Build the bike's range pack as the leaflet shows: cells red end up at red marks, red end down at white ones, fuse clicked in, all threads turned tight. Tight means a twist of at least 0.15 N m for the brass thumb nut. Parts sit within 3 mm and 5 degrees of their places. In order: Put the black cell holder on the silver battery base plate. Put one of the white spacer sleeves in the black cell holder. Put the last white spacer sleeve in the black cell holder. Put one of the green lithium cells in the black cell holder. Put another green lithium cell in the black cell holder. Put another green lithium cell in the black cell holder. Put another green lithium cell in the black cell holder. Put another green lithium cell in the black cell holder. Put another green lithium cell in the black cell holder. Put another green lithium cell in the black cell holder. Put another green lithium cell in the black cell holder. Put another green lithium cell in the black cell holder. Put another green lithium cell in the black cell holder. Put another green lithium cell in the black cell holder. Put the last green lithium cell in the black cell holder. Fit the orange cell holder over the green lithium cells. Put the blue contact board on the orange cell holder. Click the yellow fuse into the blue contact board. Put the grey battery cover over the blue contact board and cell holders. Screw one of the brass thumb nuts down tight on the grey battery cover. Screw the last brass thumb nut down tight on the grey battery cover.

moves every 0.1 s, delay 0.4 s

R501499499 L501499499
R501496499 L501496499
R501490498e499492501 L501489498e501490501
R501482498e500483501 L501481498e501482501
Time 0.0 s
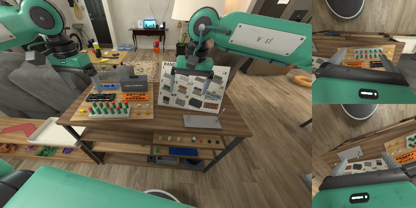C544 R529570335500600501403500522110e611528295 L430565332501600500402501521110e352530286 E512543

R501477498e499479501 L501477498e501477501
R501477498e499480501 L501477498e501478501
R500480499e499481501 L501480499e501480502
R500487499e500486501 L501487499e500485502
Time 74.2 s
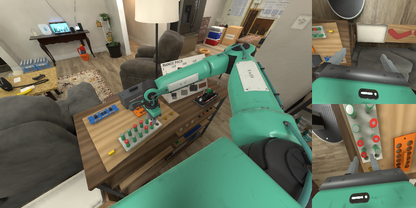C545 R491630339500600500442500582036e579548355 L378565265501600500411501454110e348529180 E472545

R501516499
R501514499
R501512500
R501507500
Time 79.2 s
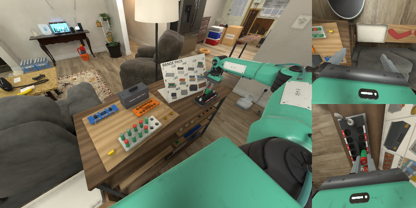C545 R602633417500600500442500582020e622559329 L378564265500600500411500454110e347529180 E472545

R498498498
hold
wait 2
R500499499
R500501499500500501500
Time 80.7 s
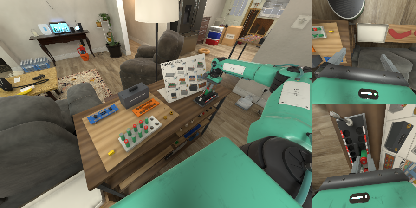C545 R601636417499600499442500582020e622559329 L378564265500600500411500454110e347529180 E472545

R500503499
hold
hold
hold
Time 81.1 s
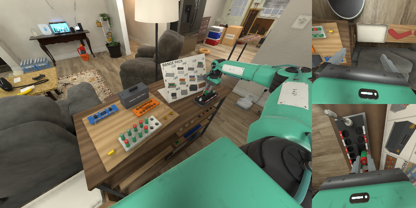C545 R601639417499600500442500582020e622560330 L378564265500600500411500454110e347529180 E472545

R500500499500500500510
hold
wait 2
R500494499
R500483498
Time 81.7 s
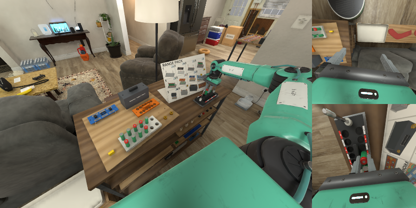C545 R601639417500600500442500582020e621560330 L378564265500600500411500454110e347529180 E472545

R498472497e502492498
R494462495e503490497
R487459491e504491496
R476463484
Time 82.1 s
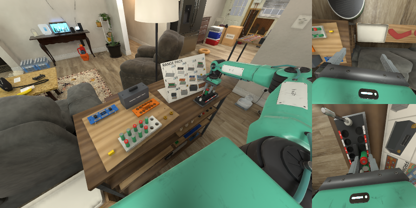C545 R601639417499600500442500582030e621560330 L378564265500600500411500454110e347529180 E472545

R466469479
R460479476
R457487474499500500503
R456491473
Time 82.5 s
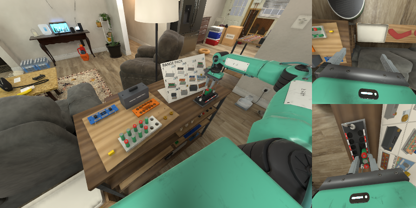C545 R598625416499600500442500582030e624557327 L378564265500600500411500454110e347529180 E472545

R456494472
R455496472e495495505
R455499472e492492508
R455502472
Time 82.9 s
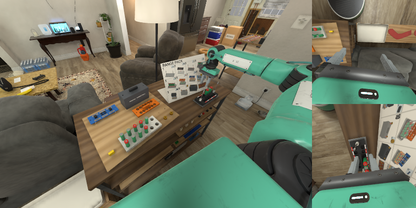C545 R582615406500600500442500582033e626556325 L378565265500600500411500454110e347529180 E472545

R455504472
R456504473
R456504473500500500500
R456504472
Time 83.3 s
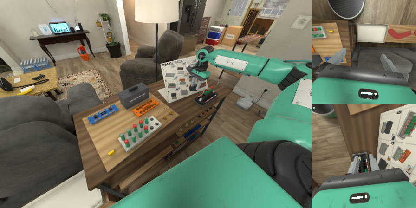C545 R562614395500600500442500582033e624554326 L378565265500600500411500454110e347529180 E472545

R456504472e478492518
R456504472e473489520
R456503473
R456504473
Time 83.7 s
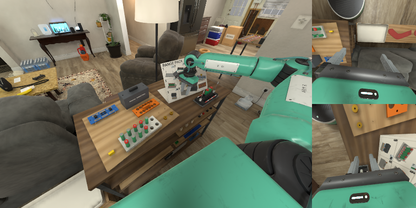C545 R542616383500600500442500582033e619553332 L378565265500600500411500454110e347529180 E472545

R456505473
R457504473e463492520
R456504472e458493520
R456504473e458493518
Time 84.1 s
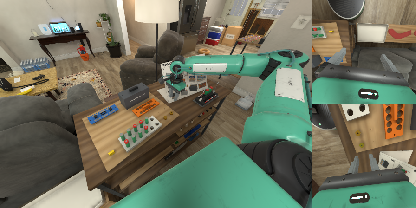C545 R522618372500600500442500582033e608549340 L378565265500600500411500454110e348529180 E472545

R457507474
R460511475500500500500
R468515479500500500503
R481517488
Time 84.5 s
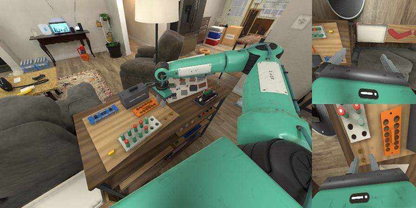C545 R503620360500600500442500582033e593546349 L378565265500600500411500454110e348529180 E472545

R493515495
R499508498
R501502499
hold
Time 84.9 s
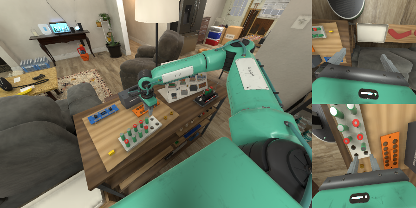C545 R487624351500600500442500582035e574545355 L378564265500600500411501454110e348529180 E472545

hold
hold
hold
hold
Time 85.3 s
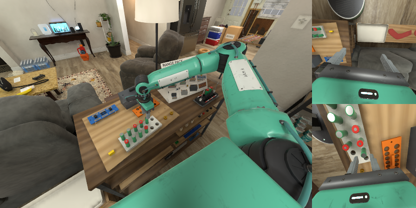C545 R483629349500600500442500582036e571548357 L378564265500600500411501454110e348529180 E472545

hold
R502500500
R503500500
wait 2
R502507499
R502514499
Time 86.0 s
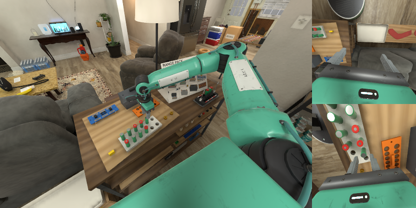C545 R483629349500600500442500582036e572548357 L378564265501600500411501454110e348529180 E472545

R502516499
R501515499
R501515499e496505502
R501513499
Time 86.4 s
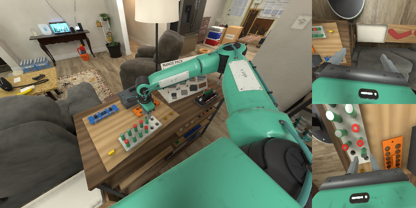C545 R484632349500600500442500582036e572548357 L378564265501600500411501454110e348529180 E472545

R501507499
hold
R501499500
R501499500500500500474
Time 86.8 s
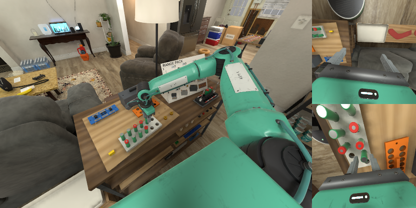C545 R484638349500600500442500582036e571552357 L378565265501600500411501454110e348529180 E472545

hold
hold
hold
hold
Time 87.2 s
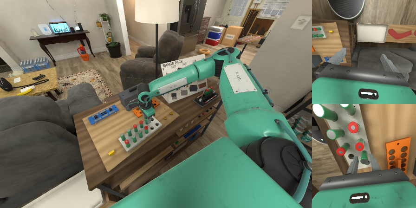C545 R484641349500600500442500582036e570553357 L378565265501600500411501454110e348529180 E472545

hold
R500487499
R501474500
R504468501
R509469503
R521473511
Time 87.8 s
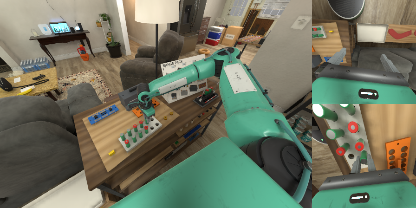C545 R484640349500600500442500582020e570553357 L378565265501600500411501454110e348529180 E472545

R534478519e535493488
R542483524e543495484
R545487526e542500483
R546489526e540504482
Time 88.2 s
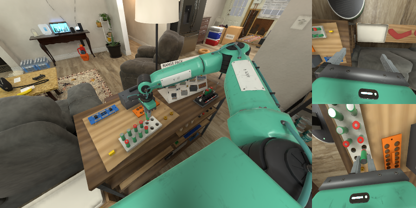C545 R486627350500600500442500581020e574548356 L378565265501600500411501454110e348529180 E472545

R546490526e537504481
R546490526e536507480
R546490527e532505480
R547490527
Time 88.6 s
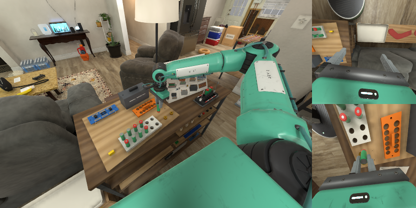C545 R505620361500600500442500582020e592546349 L378564265500600500411501454110e348529180 E472545

R546490526
R546490526501500500500
R545490526
R545490526
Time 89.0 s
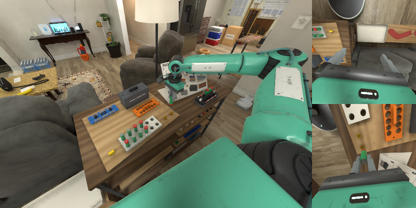C545 R525616373500600500442500582020e609548340 L378565265501600500411501454110e347529180 E472545

R546490526
R546491526e510500489
R545491526
R545490527
